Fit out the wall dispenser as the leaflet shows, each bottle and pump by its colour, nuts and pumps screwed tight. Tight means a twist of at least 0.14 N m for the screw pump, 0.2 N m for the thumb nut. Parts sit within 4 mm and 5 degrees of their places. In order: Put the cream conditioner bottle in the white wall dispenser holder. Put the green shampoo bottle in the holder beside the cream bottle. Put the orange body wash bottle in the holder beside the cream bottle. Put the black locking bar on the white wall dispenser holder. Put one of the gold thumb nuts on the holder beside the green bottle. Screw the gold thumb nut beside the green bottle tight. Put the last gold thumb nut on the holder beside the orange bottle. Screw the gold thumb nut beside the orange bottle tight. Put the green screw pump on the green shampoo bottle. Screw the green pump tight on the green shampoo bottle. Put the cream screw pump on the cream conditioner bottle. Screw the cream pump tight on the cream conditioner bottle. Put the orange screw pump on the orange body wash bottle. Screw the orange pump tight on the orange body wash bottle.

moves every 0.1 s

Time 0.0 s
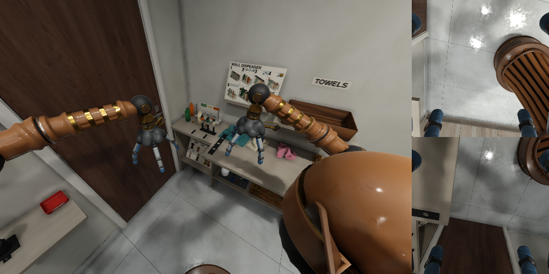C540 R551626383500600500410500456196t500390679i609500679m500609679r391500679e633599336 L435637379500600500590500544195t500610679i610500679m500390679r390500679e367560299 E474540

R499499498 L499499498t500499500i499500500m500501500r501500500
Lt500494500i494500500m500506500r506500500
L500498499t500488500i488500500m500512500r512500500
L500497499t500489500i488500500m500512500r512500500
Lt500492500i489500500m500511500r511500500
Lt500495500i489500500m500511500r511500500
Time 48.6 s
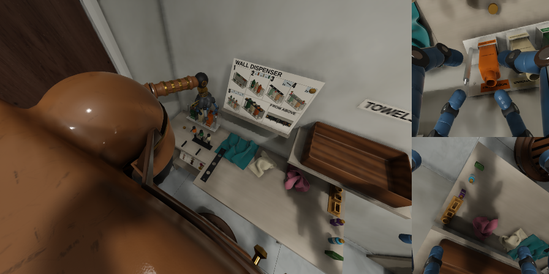C554 R659622233500600500430500571196t500390679i609500679m500609679r391500679e641596140 L501680439513599510401512508073t500546678i546500679m500454679r454500679e405600374 E545553

L495493466500517503500
L499496464500518503500e491491497
L503498462500518503500
L506499460499518503500
L508501459499518503500
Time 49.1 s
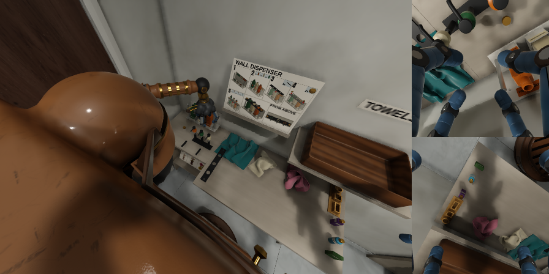C554 R659622233500600500430500571196t500390679i609500679m500609679r391500679e641595140 L502678419510599507409506541073t500546678i546500679m500454679r454500679e400597372 E545553

L509504458500518503500
L511507456500517503500e506497505
L513509456499517503500
L514512457499518503500
L513515458499518502500
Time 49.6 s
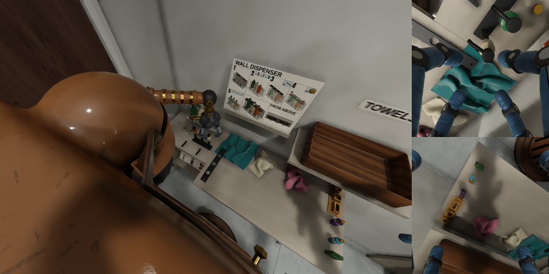C554 R659622233500600500430500571196t500390679i609500679m500609679r391500679e641596140 L508683395506600505428501569073t500546678i546500679m500454679r454500679e402597374 E545553

L511519461499518502500
L509522464499518502500
L507526467499517502500
L505528471499517502500
L504528475499517502500
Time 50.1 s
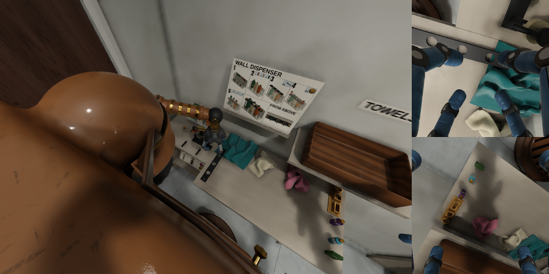C554 R659622233500600500430500571196t500390679i609500679m500609679r391500679e641596140 L513697376503600502455499589073t500546678i546500679m500454679r454500679e409602377 E545553

L503527478499516501500
L502524481499513501500
L501519485499510501500
L500513490499508501500
L500508494500505500500
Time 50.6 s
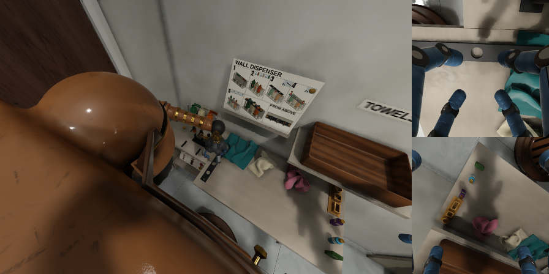C554 R659623233500600500430500571196t500390679i609500679m500609679r391500679e641596140 L514709367500600500477500597073t500546678i546500679m500454679r454500679e415606379 E545553

L499503496500502500500
L499500498
hold
hold
Le505492506
Le511480513
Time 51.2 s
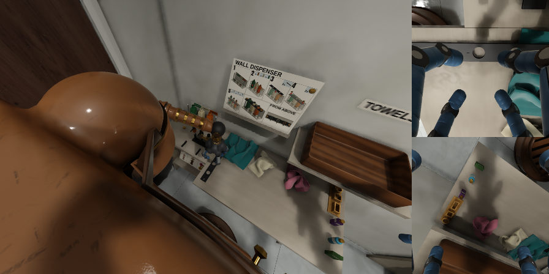C554 R659622233500600500430500571196t500390679i609500679m500609679r391500679e641596140 L514710366500600500479500598073t500546678i546500679m500454679r454500679e417605380 E545553

Le514474516
Le516472516
Le518471516
Le520471515
Le520473513
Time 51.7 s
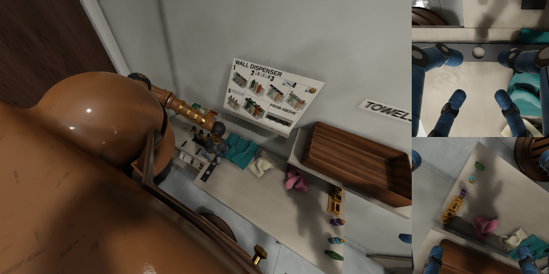C554 R659622233500600500430500571196t500390679i609500679m500609679r391500679e641595140 L514710366500600500479500598073t500546678i546500679m500454679r454500679e425589388 E545553

Le519475511
hold
hold
hold
hold
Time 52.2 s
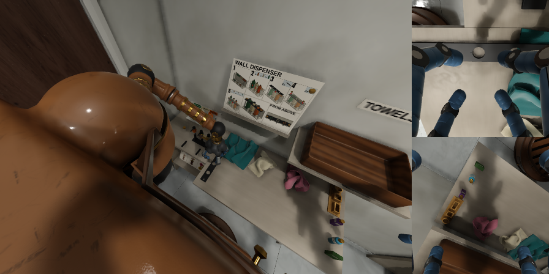C554 R659623233500600500430500571196t500390679i609500679m500609679r391500679e641596140 L514710366500600500479500598073t500546678i546500679m500454679r454500679e430583391 E545553

L499500500500498500500
L499500500500496500500
L499501499500493500500
L499502499500489500500
L500503499500486500500
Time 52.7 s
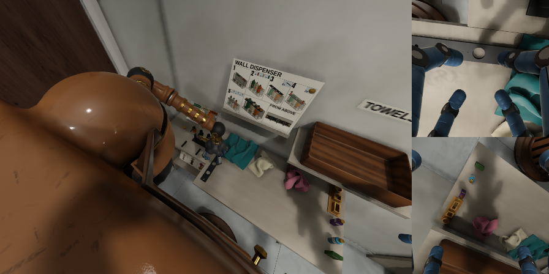C554 R659623233500600500430500571196t500390679i609500679m500609679r391500679e641596140 L514711366500600500465500594073t500546678i546500679m500454679r454500679e428586390 E545553

L500503499500484500500
L499503499501482500500
L499504499501481499500e493513495
L499504499500482499500e493514494
L499504499500482500500e494516494
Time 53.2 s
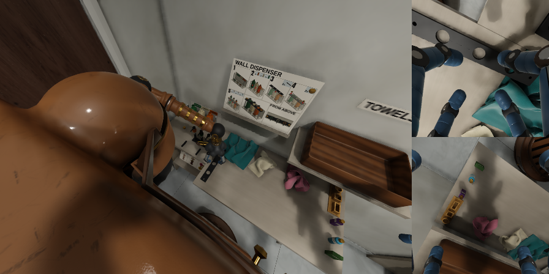C554 R659622233500600500430500571196t500390679i609500679m500609679r391500679e641596140 L514713366501600500436500577073t500546678i546500679m500454679r454500679e424593386 E545553

L499503500500481500500
L500503499500481500500
L500504499501481500500
L499504499501481500500
L499504499500482500500
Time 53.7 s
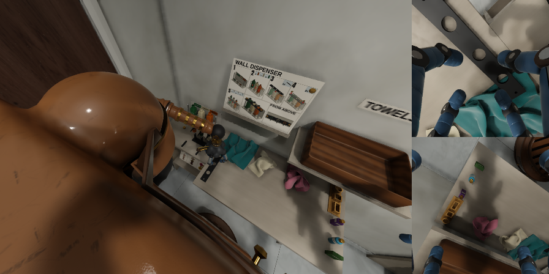C554 R659622233500600500430500571196t500390679i609500679m500609679r391500679e641595140 L514714366500600501412500548073t500546678i546500679m500454679r454500679e420602382 E545553

L499504499500482500500
L499504499500481499500
L499503499500481499500
L500503499500482500500
L500504499501482500500
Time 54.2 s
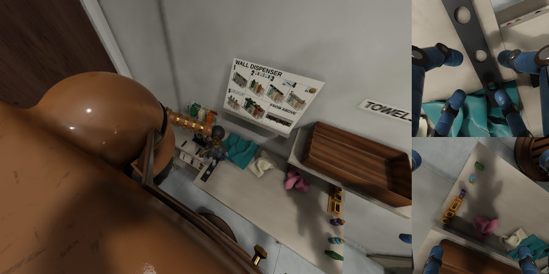C554 R659622233500600500430500571196t500390679i609500679m500609679r391500679e641595140 L515717366501600500401501514073t500546678i546500679m500454679r454500679e416612376 E545553

L500504498501481500500
L499503499500481500500
L499504499500482499500
L499504499500482499500
L499504499500481500500
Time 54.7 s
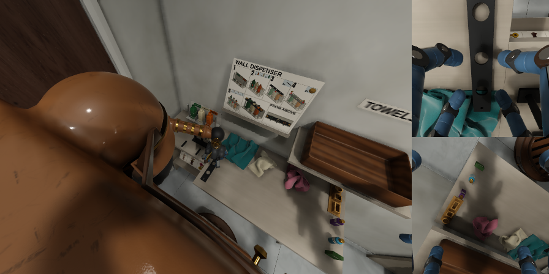C554 R659622233500600500430500571196t500390679i609500679m500609679r391500679e641595141 L515719365501600501403501477073t500546678i546500679m500454679r454500679e413621369 E545553

L499504499500481500500
L499504499501481500500
L500503499501481500500
L500503499500482500500
L499504499500482499500
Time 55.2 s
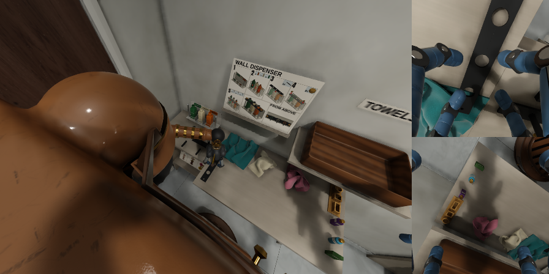C554 R659622233500600500430500571196t500390679i609500679m500609679r391500679e641595141 L515721365501600501417501444073t500546678i546500679m500454679r454500679e412631362 E545553

L499504499500481499500
L499503499500481500500
L499503499500482500500
L500504499500482500500
L499504499501481500500
